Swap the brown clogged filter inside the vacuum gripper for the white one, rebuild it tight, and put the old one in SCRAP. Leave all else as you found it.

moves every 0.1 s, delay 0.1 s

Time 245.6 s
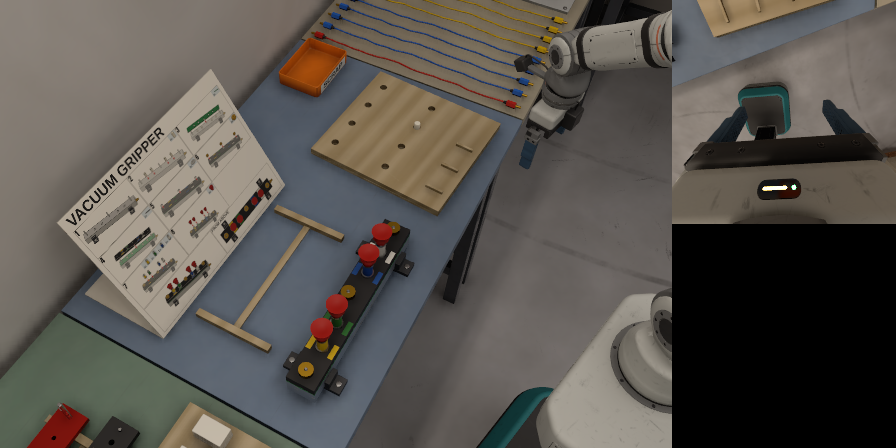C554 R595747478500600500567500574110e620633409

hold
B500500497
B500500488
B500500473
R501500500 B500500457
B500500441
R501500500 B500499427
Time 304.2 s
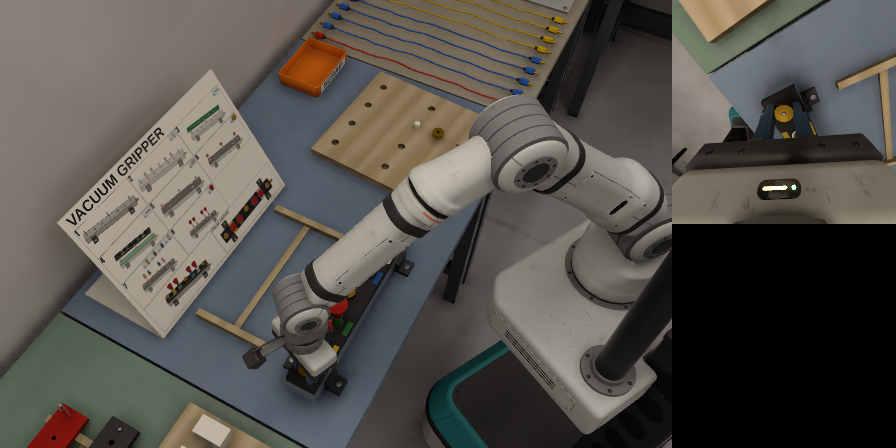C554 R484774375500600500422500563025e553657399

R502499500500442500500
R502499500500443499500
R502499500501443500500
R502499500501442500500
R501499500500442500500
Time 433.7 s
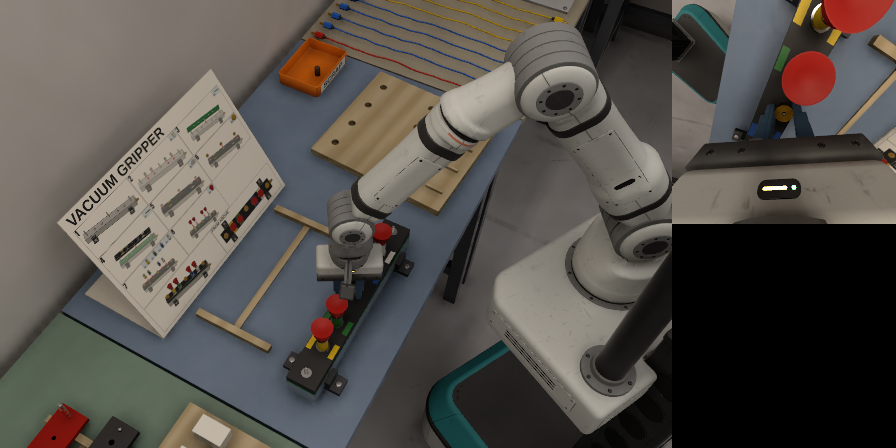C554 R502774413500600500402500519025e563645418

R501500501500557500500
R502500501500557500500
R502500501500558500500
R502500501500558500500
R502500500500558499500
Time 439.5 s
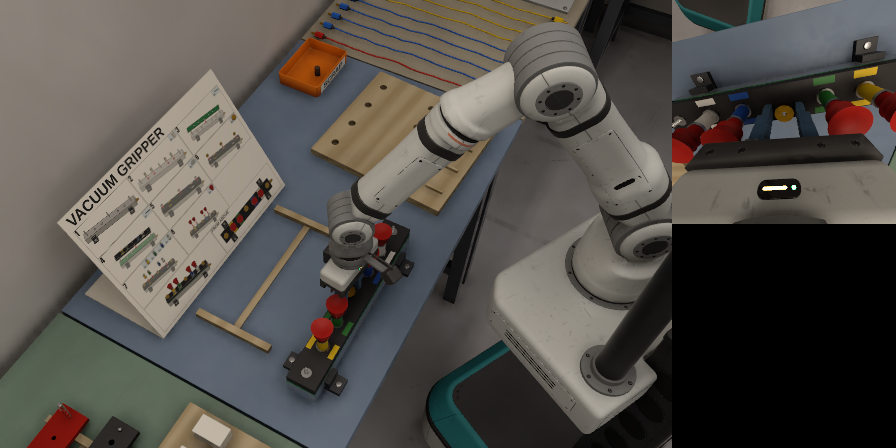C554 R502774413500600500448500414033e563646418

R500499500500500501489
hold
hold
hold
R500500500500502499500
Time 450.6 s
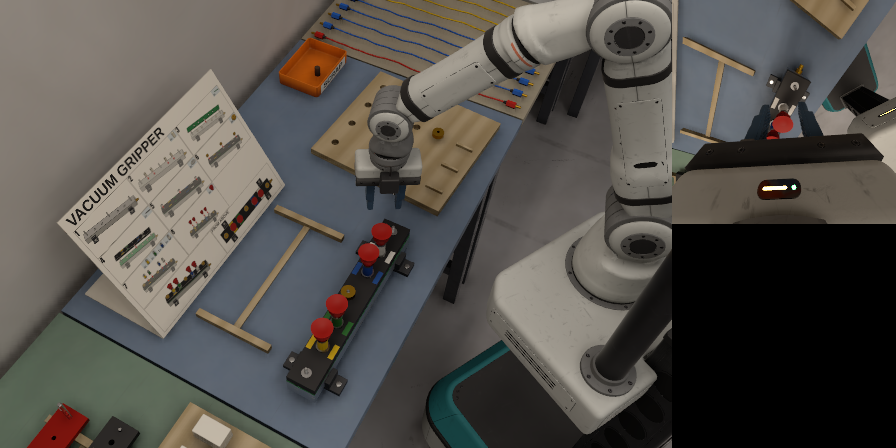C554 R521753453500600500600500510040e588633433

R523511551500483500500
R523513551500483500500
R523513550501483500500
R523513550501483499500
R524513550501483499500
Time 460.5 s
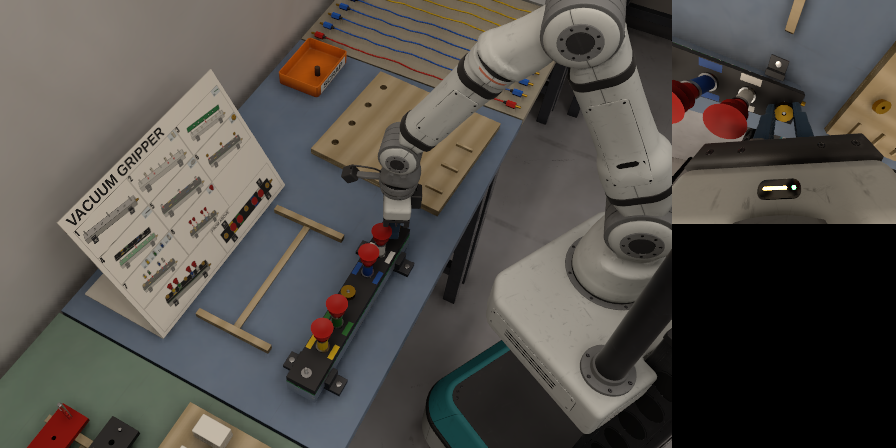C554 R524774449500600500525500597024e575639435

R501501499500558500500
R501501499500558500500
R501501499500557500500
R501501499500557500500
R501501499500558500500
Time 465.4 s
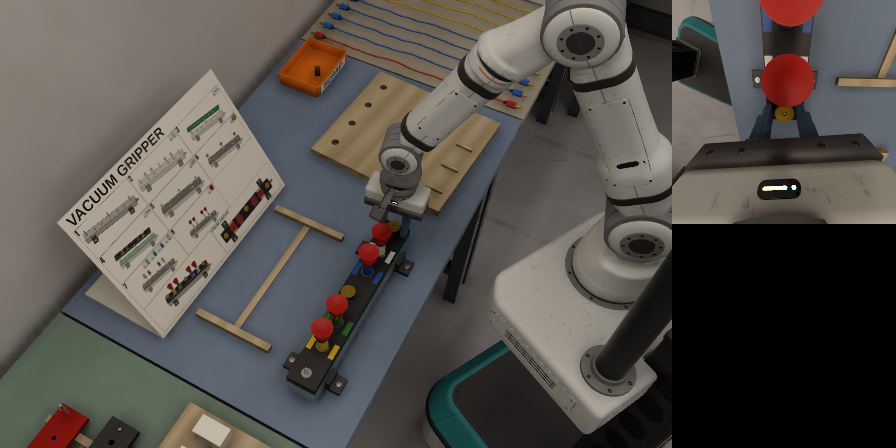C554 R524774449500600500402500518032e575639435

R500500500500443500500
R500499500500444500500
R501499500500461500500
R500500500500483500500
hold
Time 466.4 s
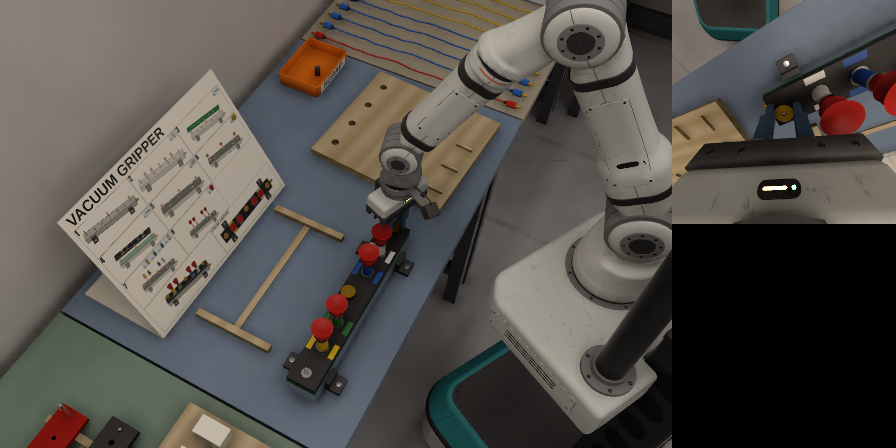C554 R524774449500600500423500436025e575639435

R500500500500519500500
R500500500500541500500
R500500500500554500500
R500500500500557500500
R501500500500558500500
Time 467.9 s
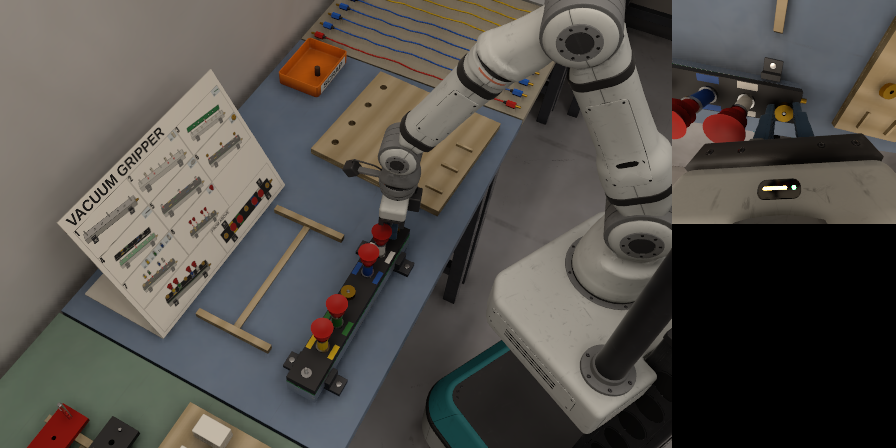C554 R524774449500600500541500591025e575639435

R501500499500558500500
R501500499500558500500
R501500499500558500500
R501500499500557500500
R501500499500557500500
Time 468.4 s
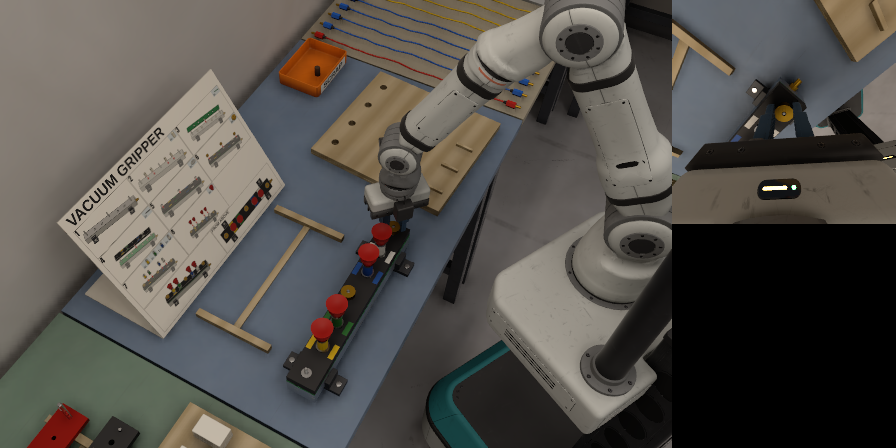C554 R524774449500600500600500510025e575639435

R501500499500558500500
R501500499500558500500
R500500499500558500500
R500500499500557500500
R500500499500557500500
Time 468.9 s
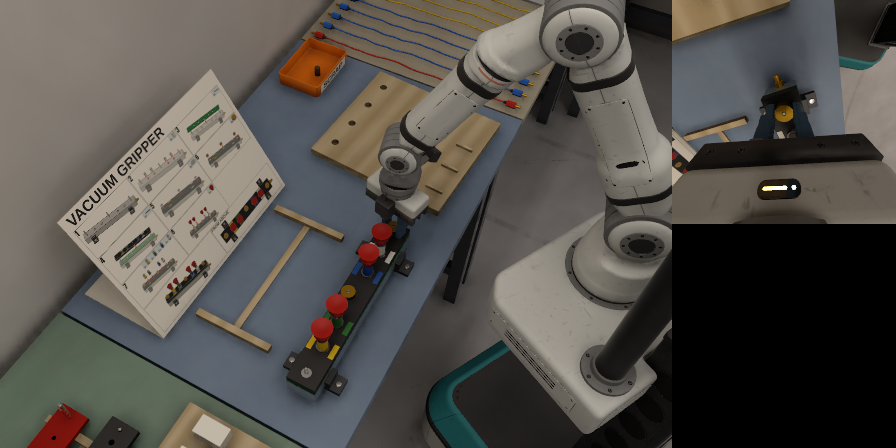C554 R524774449500600500558500419025e575639435

R500500499500556500500
R500500499500539500500
R500500499500517500500
hold
hold
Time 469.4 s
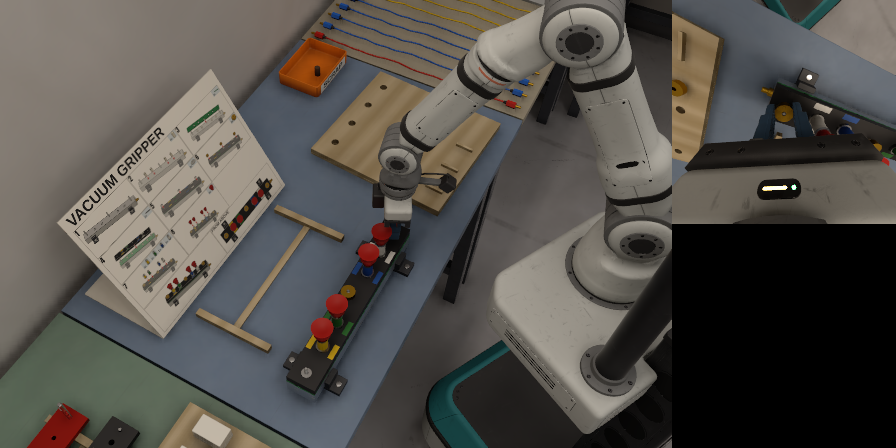C554 R524774449500600500496500400025e575639435

R500500499500500500510
R500500499500500500508
hold
hold
R500500500500498500500
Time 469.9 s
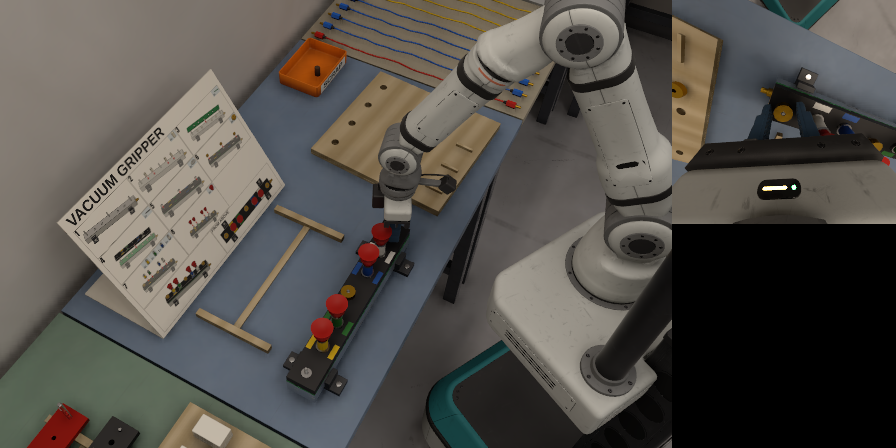C554 R524774449500600500495500400033e575639435

R500500500501481500500
R500499500500459500500
R500499500500446500500
R500500501500443500500
R500500500500442500500
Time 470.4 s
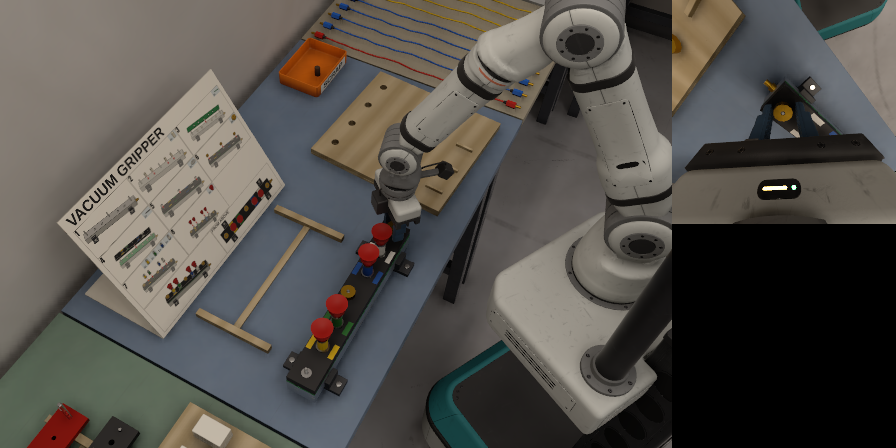C554 R524774449500600500552500415033e575639435

R500500500500442500500
R500500500500442500500
R500500500500443500500
R500500500500443500500
R501500500500442500500
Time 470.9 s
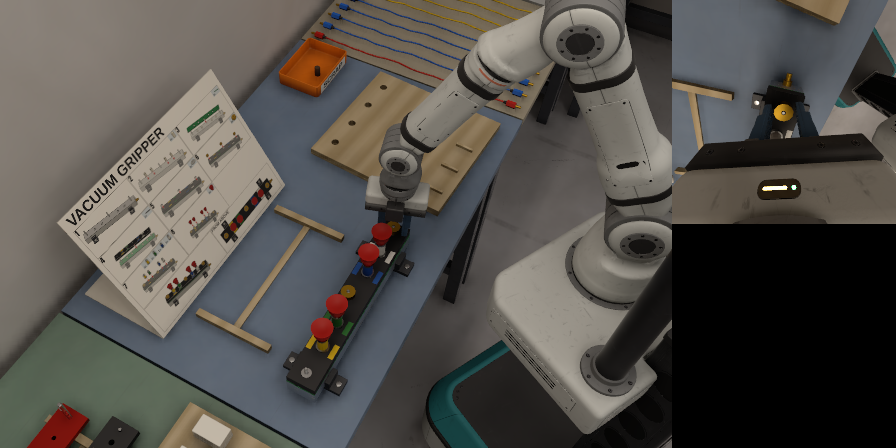C554 R524774449500600500600500503033e575639435

R501499500500442499500
R500499500500443499500
R499500500500443500500
R500500500500442500500
R501500500500442500500
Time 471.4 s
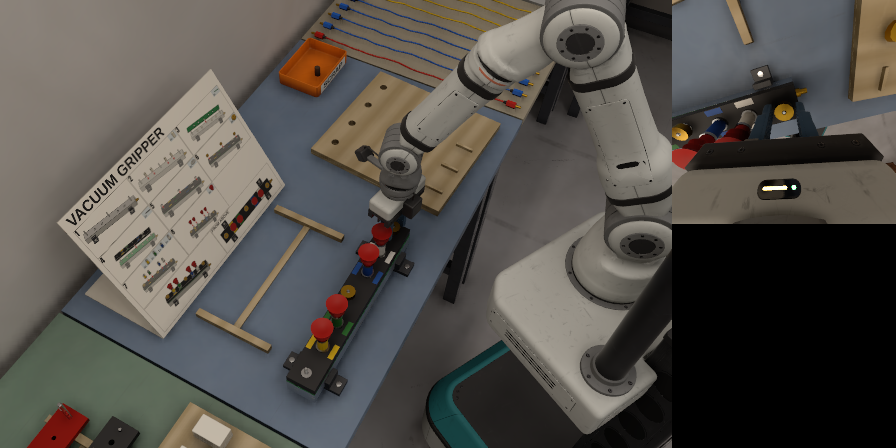C554 R524774449500600500548500588033e575639435

R500500500500442500500
R500500500500443500500
R500500500500443500500
R500500500500442500500
R500500500501442500500
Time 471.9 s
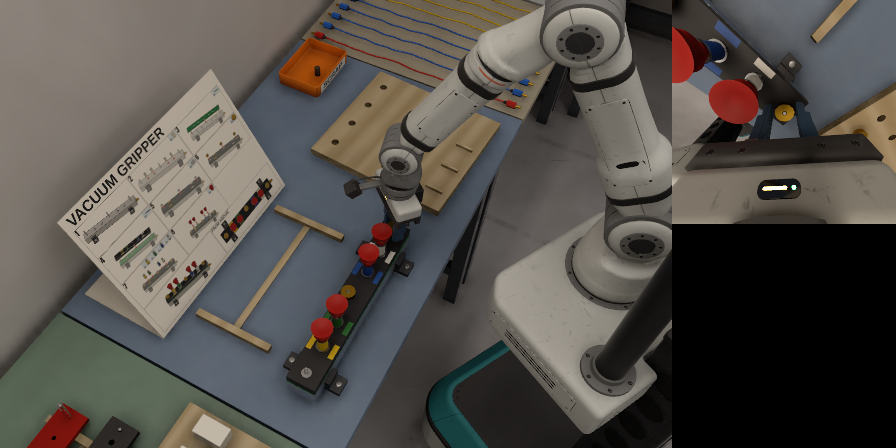C554 R524774449500600500448500585033e575639435

R500499500501443500500
R500499500500443500500
R500500500500442500500
R500500500500442500500
R500500499500442500500
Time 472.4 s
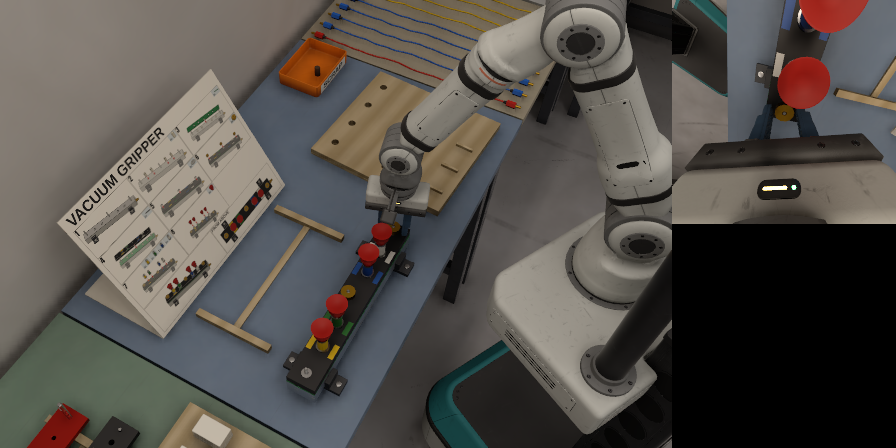C554 R524774449500600500400500497033e575639435

R500500500500444500500
R500500500500462500500
R500500500500484500500
hold
R500500500500500500489
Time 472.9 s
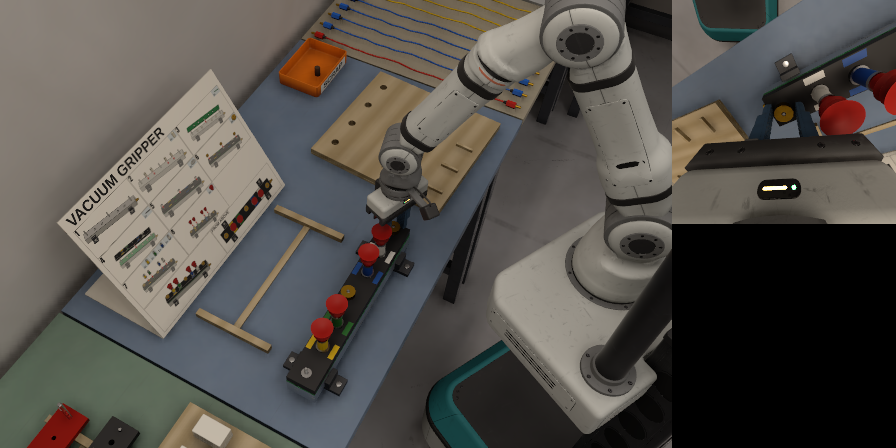C554 R524774449500600500423500436033e575639435

hold
hold
hold
R500499500500501500500
R500499500500518500500
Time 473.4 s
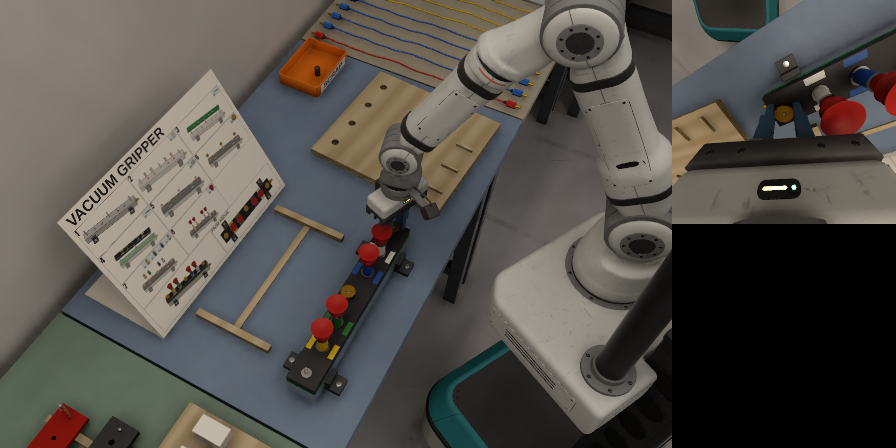C554 R524774449500600500423500436025e575639435

R500499500500541500500
R500499500500554500500
R500499500500557500500
R501499500500558500500
R501499500500558500500
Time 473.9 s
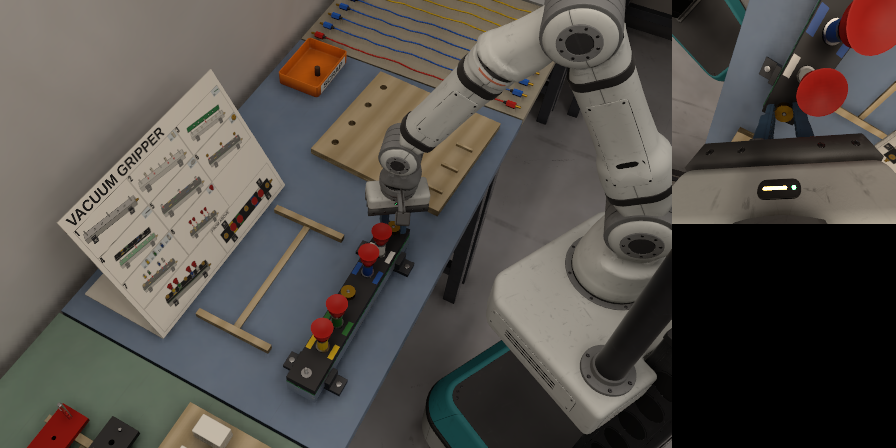C554 R524774449500600500401500511025e575639435

R501499500500558500500
R501499500500558500500
R501499500500558500500
R502499500500557500500
R502499500500557500500
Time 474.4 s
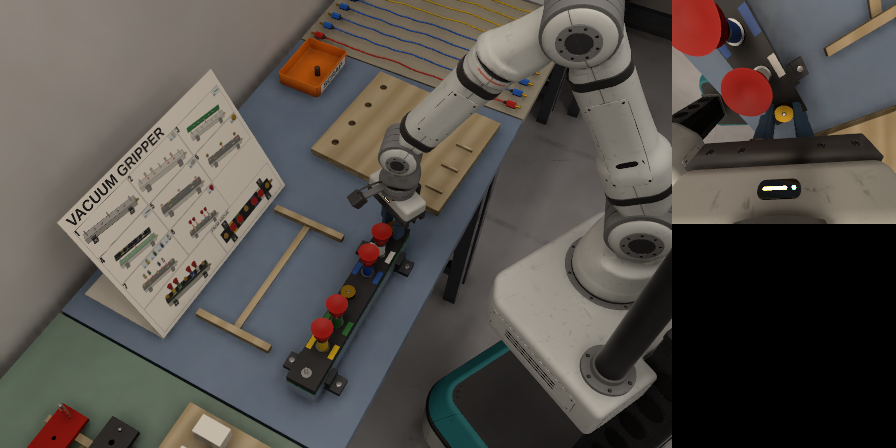C554 R524774449500600500460500592025e575639435

R502499499500558500500
R502499499500558500500
R502499499500557500500
R502499499500557500500
R502499499499558500500
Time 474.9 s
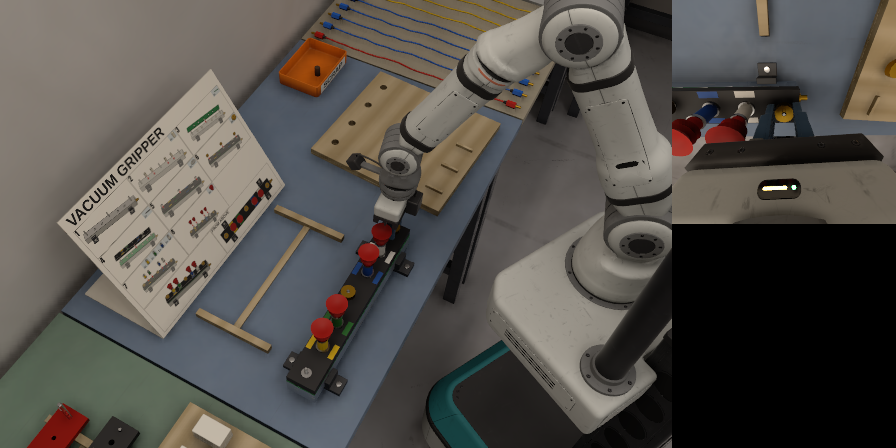C554 R524774449500600501559500581025e575639435

R502499498499558500500
R501499498499558500500
R501499498500557500500
R501499498500557500500
R501499498500558500500
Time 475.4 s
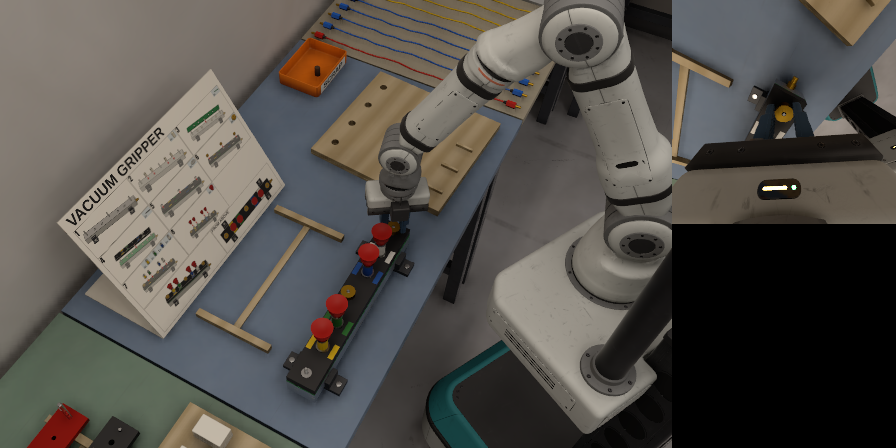C554 R524774449500600501599500489025e575639435

R501499498499558501500
R500499498499558501500
R500499498500557500500
R500499499500557500500
R500500499500556500500
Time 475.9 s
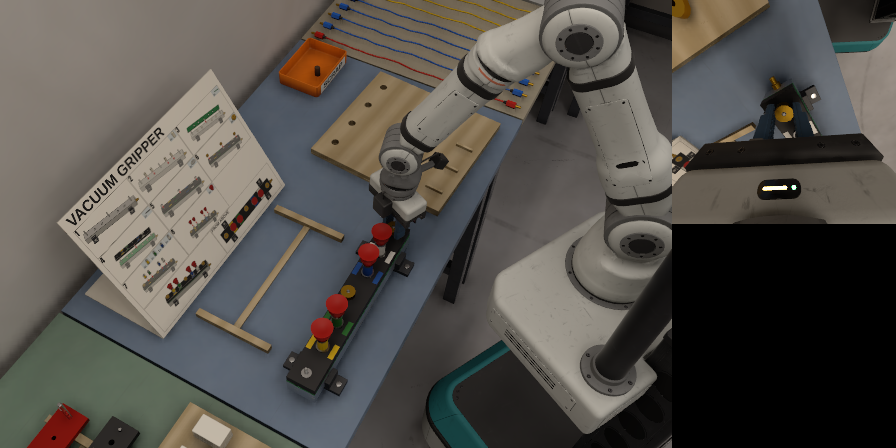C554 R524774449500600500540500409025e575639435

R500499499500539501500
R500499499500517501500
hold
hold
R500499499500500500510
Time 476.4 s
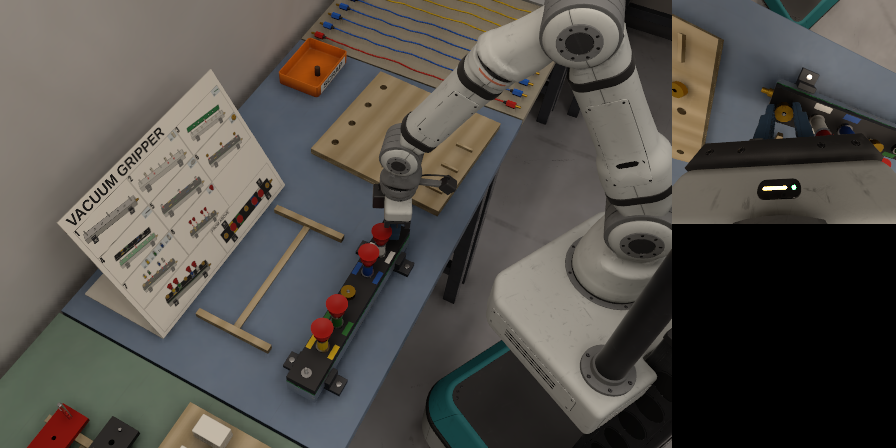C554 R524774449500600500496500400025e575639435

R500499499500500500508
hold
R500500500500499500500
R500500500500498500500
R500500500500481500500
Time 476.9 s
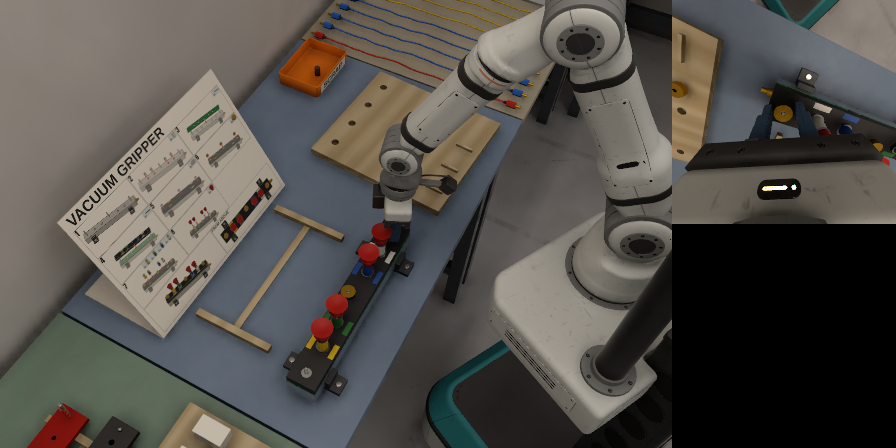C554 R524774449500600500496500400033e575639435

R500500500500459500500
R500500500500446500500
R500500500500443500500
R500500500500442500500
R500500500500442499500
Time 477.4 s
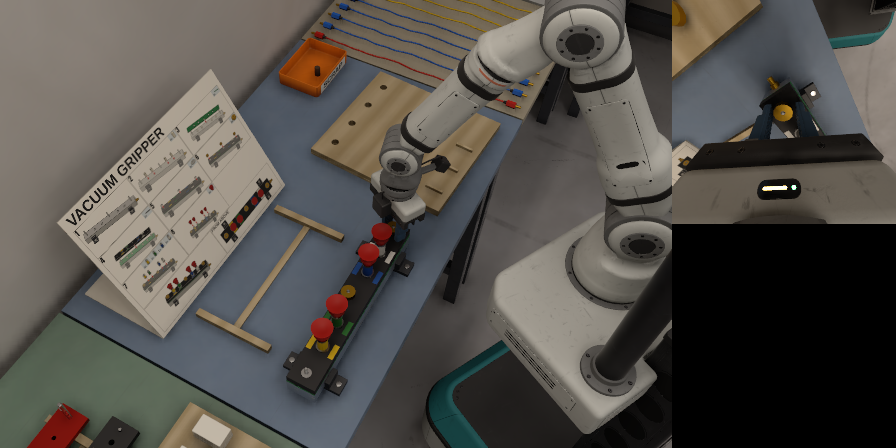C554 R524774449500600500569500428033e575639435

R500500500500443499500
R500500500500443500500
R501499500500442500500
R501499500500442500500
R500500500500442500500
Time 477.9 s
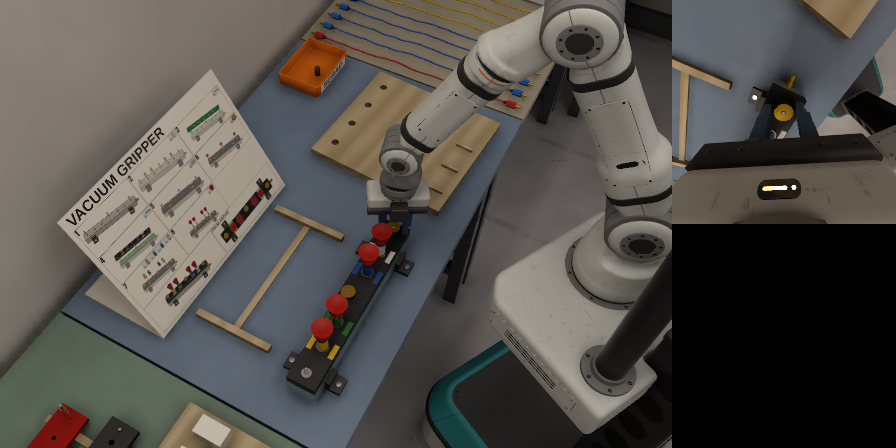C554 R524774449500600500597500524033e575639435

R500500500500443500500
R500500500500443500500
R500500500500442499500
R500500500500442499500
R500500500500443500500
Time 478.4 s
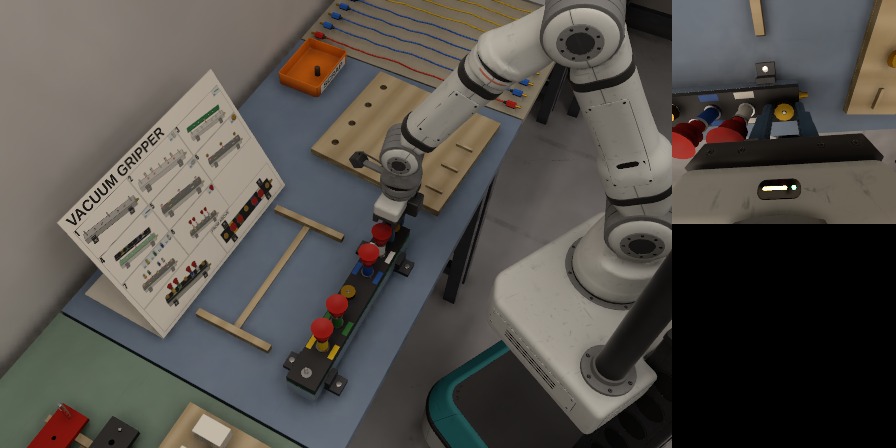C554 R524774449500600500528500596033e575639435

R500499500500443500500
R500499500500442500500
R500500500500442500500
R500500500500443500500
R500500500500443500500
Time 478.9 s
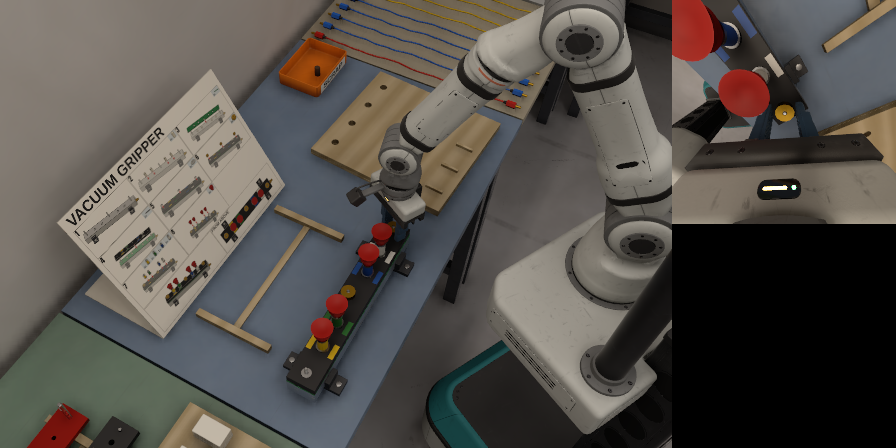C554 R524774449500600500431500572033e575639435

R500500500500442500500
R500500500500442500500
R500500500500442500500
R500500500500443500500
R500500500500444500500
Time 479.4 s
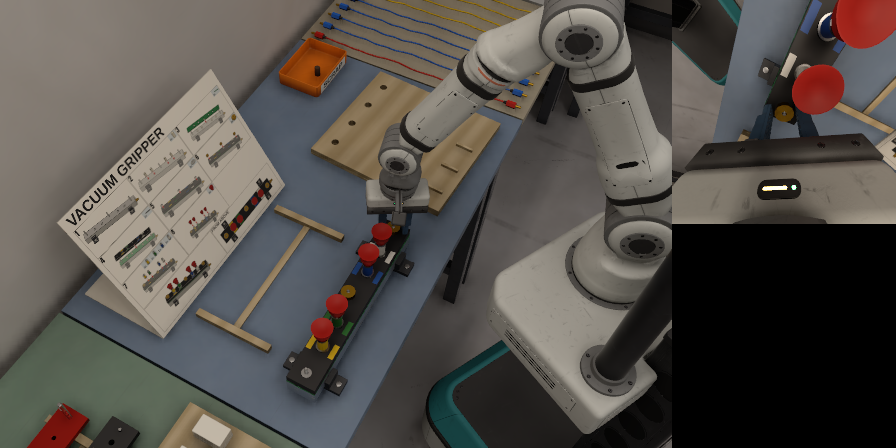C554 R524774449500600500403500476033e575639435

R500499500500461500500
hold
R500500500500497501500
R500500500500500501489
R501500500500500500500
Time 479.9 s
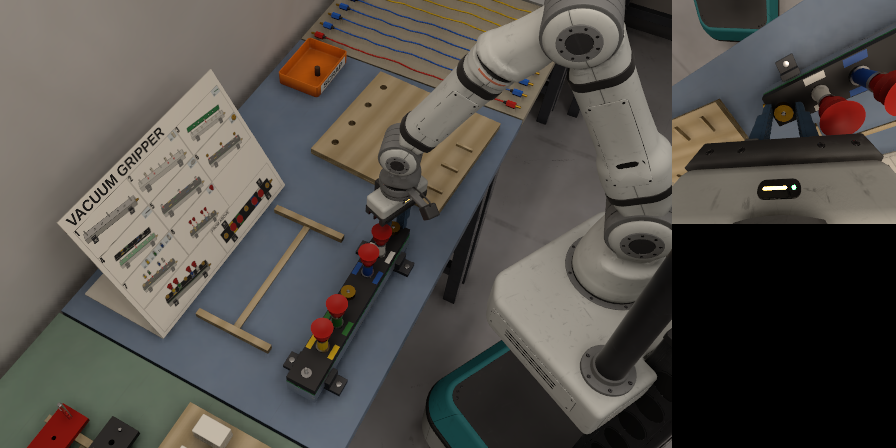C554 R524774449500600500423500436033e575639435

hold
R500500500
R500500500500502500500
R500500500500519500500
R500500500500541500500
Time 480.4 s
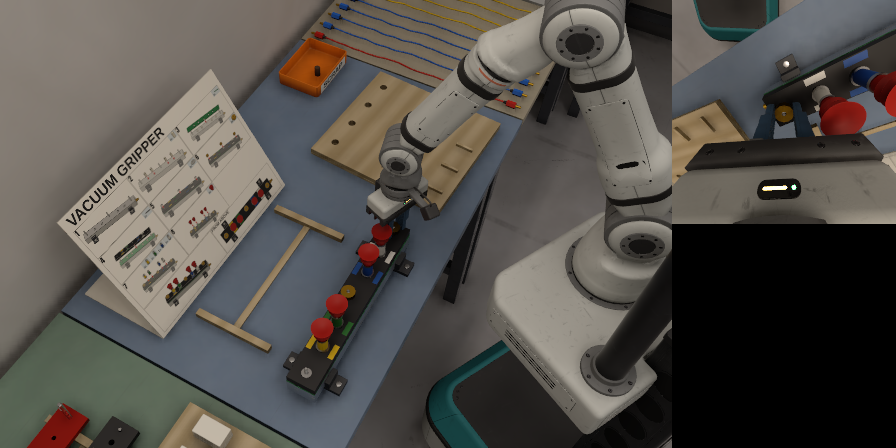C554 R524774449500600500421500439025e575639435

R500500500500554500500
R500500500500557500500
R500500500500557500500
R501500500500558500500
R501500500500558500500
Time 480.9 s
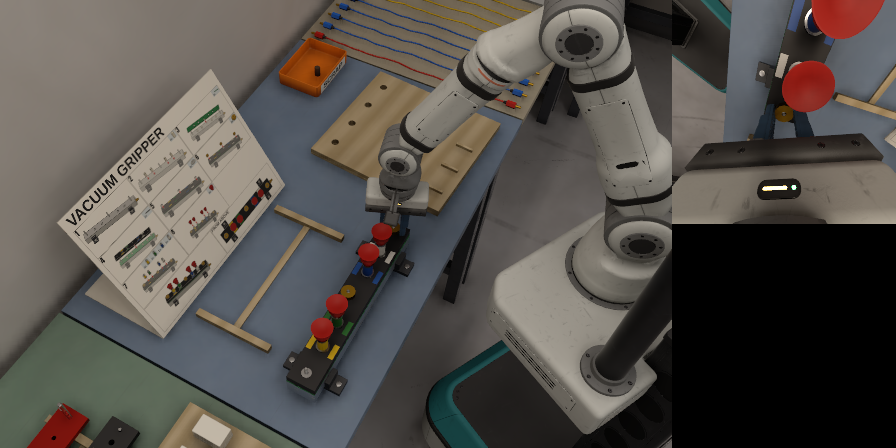C554 R524774449500600500405500531025e575639435

R501500500500558500500
R501500500500557500500
R502500500500557500500
R502500500500558500500
R502500500500558500500
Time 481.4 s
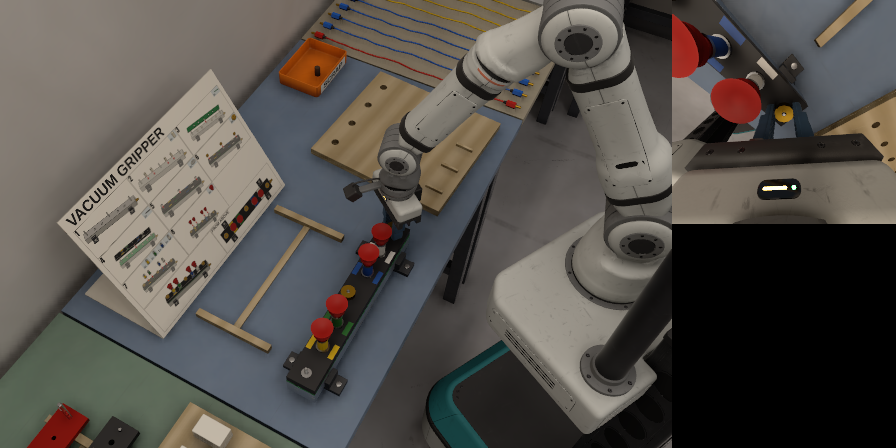C554 R524774449500600500479500598025e575639435

R502500499500558500500
R502500499500558500500
R502500499500557500500
R502500499500557500500
R502500498499558500500
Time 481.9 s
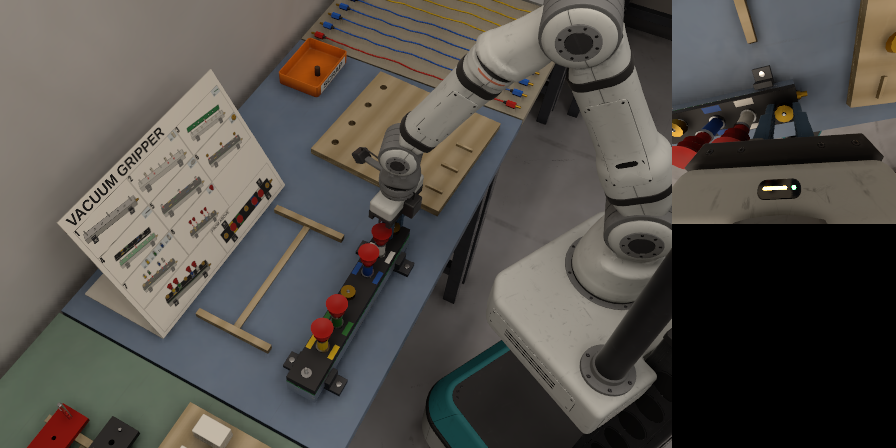C554 R524774449500600501575500567025e575639435

R501500498499558500500
R501500498499558500500
R501500498500557500500
R501500498500557500500
R500500498500558501500
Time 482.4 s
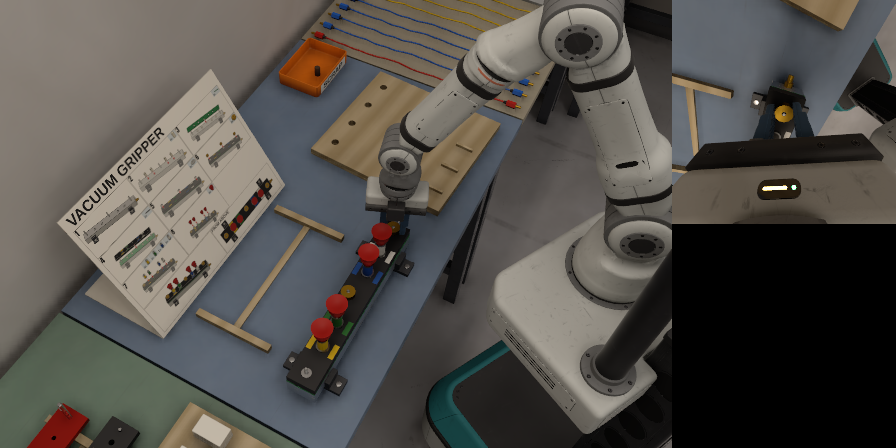C554 R524774449500600501595500469025e575639435

R500500498500558501500
R500500498499557501500
R500500498499557501500
R500500499500556500500
R500500499500539500500
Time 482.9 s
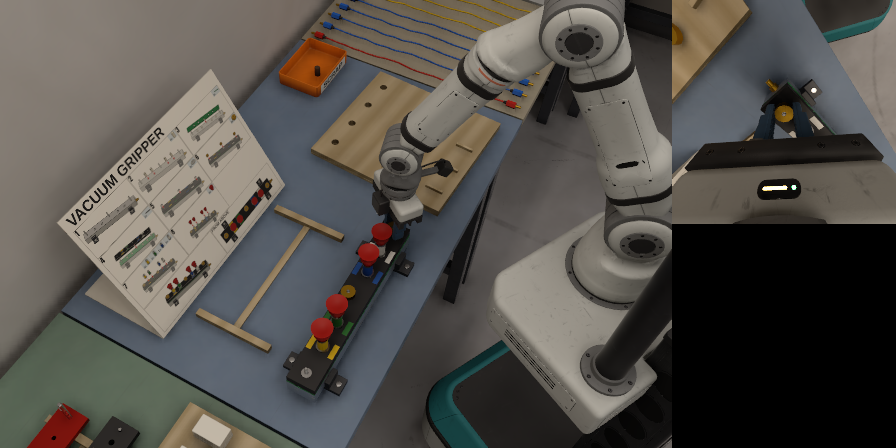C554 R524774449500600500521500402025e575639435

R500500499500517500500
hold
hold
R500500499500500500510
R500500499500500500508
hold
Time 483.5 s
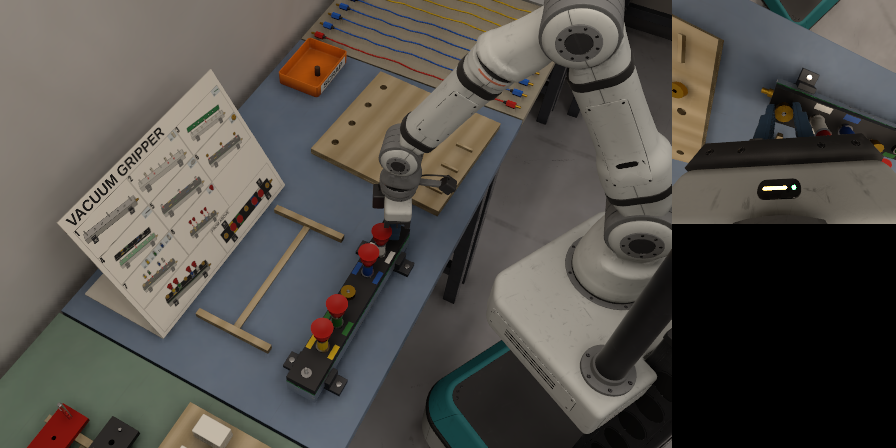C554 R524774449500600500495500400025e575639435

hold
R500499500500498500500
R500499500500481500500
R500500500500460500500
R500500500500447500500
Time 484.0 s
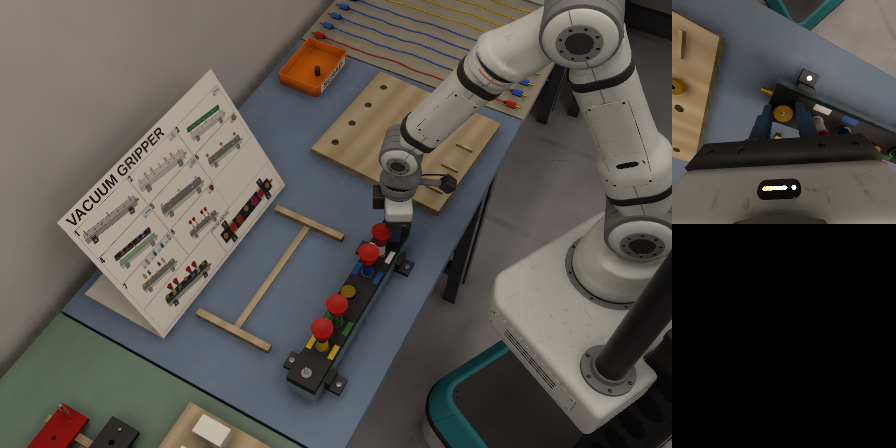C554 R524774449500600500514500401033e575639435

R500500500500444500500
R500500500500444500500
R500500500500444500500
R500500500500444500500
R500499500500444500500
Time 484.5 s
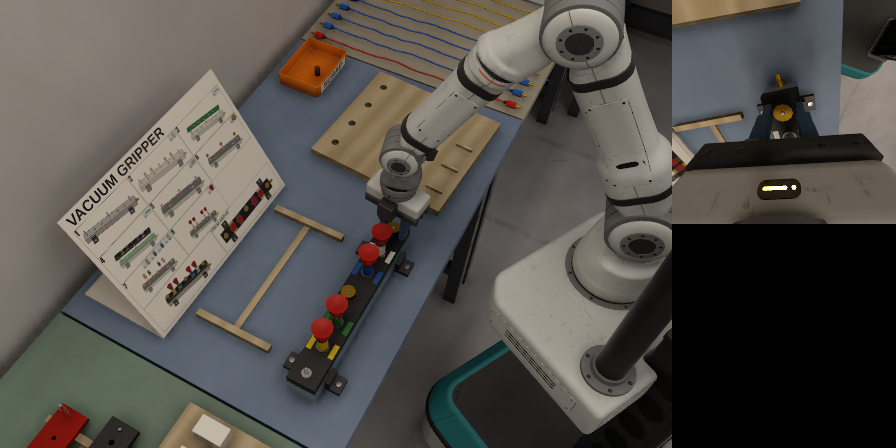C554 R524774449500600500591500459033e575639435

R500499500500444500500
R500500500500444499500
R500500500500444499500
R500500500500444500500
R500500500500444500500
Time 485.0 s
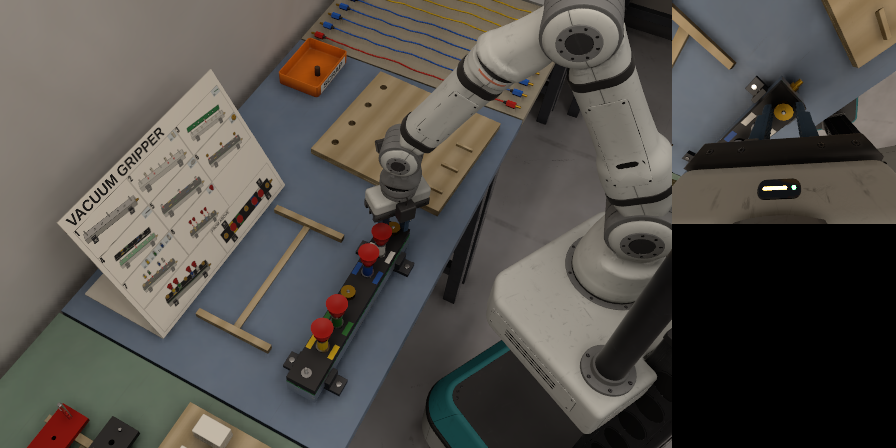C554 R524774449500600500583500556033e575639435

R500500500500444500500
R500500500500443500500
R500500500500443500500
R500500500500444500500
R500500500500444500500
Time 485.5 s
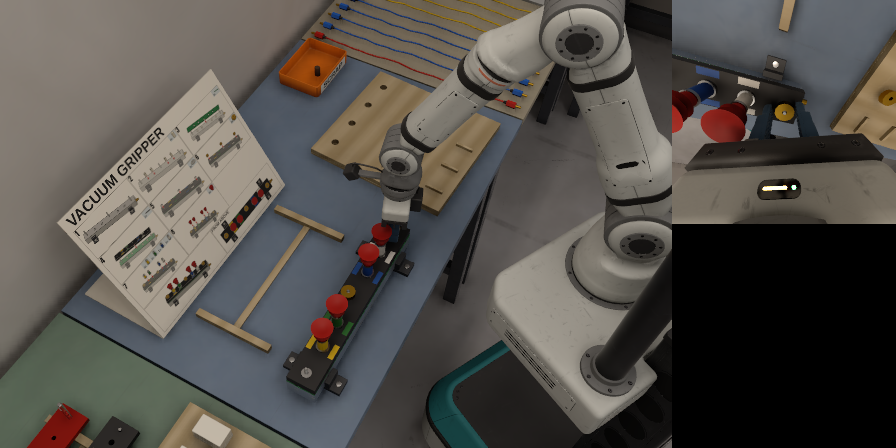C554 R524774449500600500494500600033e575639435

R500499500501444500500
R500499500501445500500
R500500500500462500500
R500500500500484500500
hold
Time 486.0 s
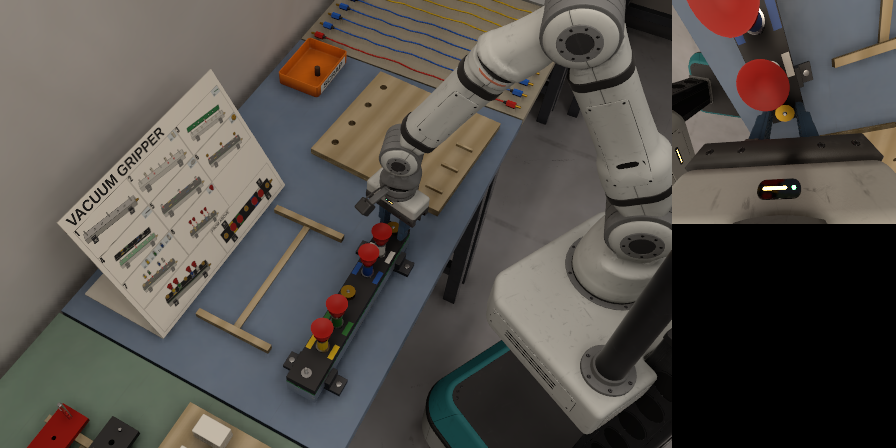C554 R524774449500600500422500562033e575639435

R500500500500500500467
hold
hold
hold
R501500499500502500500
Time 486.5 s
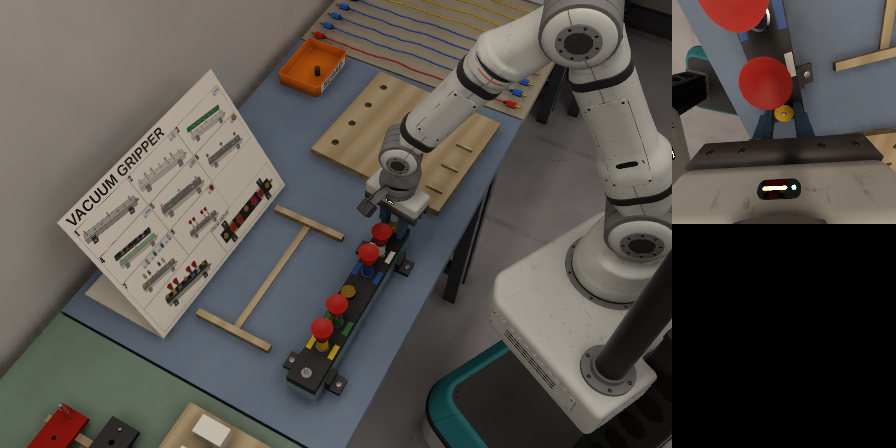C554 R524774449500600500421500562025e575639435

R501500499500517500500
R501500500500537500500
R501500500500549500500
R501500500500552500500
R501500499500553500500
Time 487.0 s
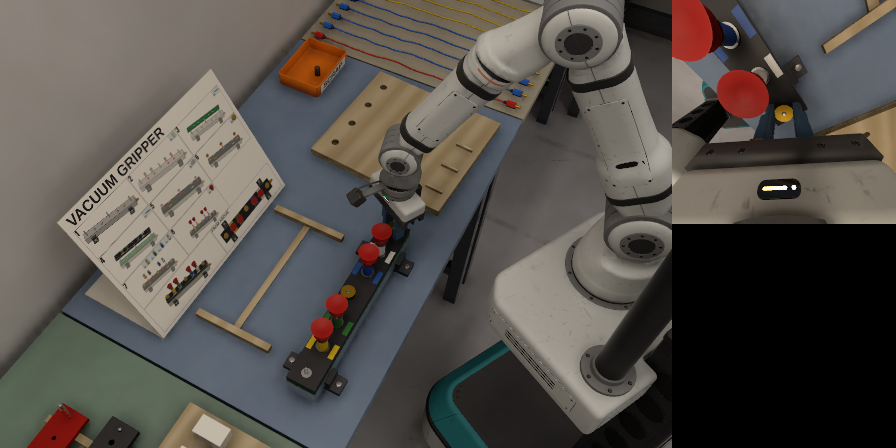C554 R524774449500600500463500593024e575639435

R501500499500553500500
R501500499500553500500
R501500499500553500500
R501500499500553500500
R501500499500552500500
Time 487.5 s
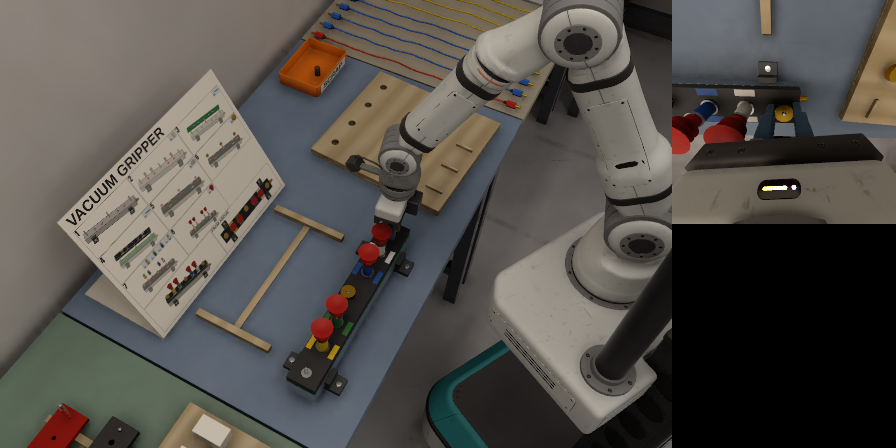C554 R524774449500600500555500584024e574639435

R501500499500552500500
R501500499500553500500
R501500499500553501500
R501500499500553501500
R501500499500553500500
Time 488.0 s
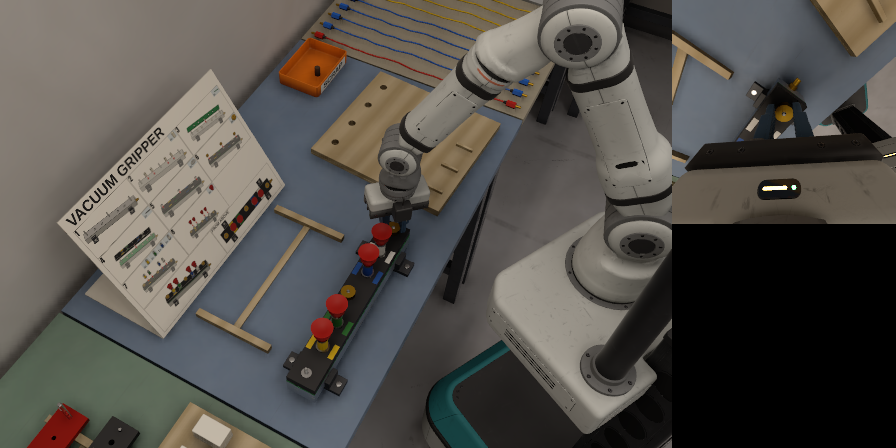C554 R524774449500600500600500505024e575639435

R501500498500553500500
R500500499500552501500
R500500499500551501500
R500500499500536501500
R500499499500517500500
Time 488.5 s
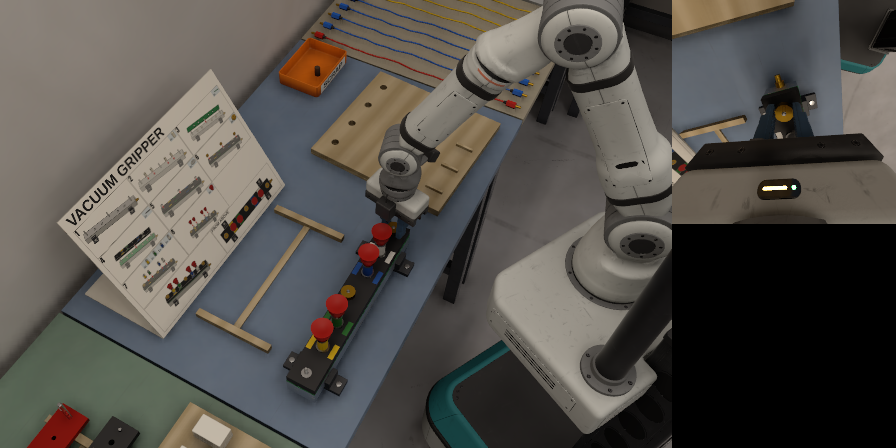C554 R524774449500600500565500424024e575639435

hold
hold
R500499499499501500510
hold
hold
